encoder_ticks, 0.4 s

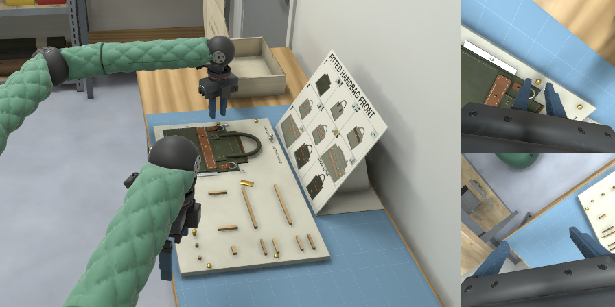R joints 109 23 -85 106 -69 97 -95, 637 74 248, 0 0 -100, 0 100 0, 110. L joints 125 95 -116 89 87 -99 -54, 561 875 55, 0 -1 -100, 75 67 -1, 26. Torso joints 487. Base. Camera 865 -775 1101, -13 80 -58, 98 18 4
3292,2311,1083,3256,1257,3149,969,110,3474,3130,730,3060,3037,920,1434,26,487,0,0,2048

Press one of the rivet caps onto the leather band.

3292,2311,1083,3256,1257,3149,969,110,3472,3131,731,3060,3035,924,1414,26,487,0,0,2048
